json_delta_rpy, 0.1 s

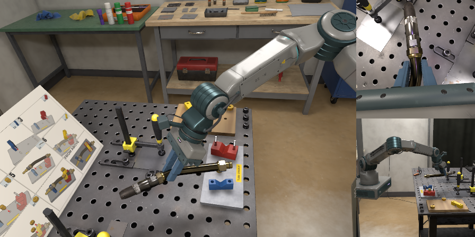R 633 157 122, 34 42 -84, 78 -63 0, 22. Base. Camera 391 491 626, 40 -67 -62, -89 -46 -8

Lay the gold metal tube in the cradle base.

{"arm": {"position": {"x": -6.5, "y": -8.4, "z": 0.1}, "rotation": {"roll": 0.1, "pitch": -0.1, "yaw": 4.2}, "grip": 0.00}}
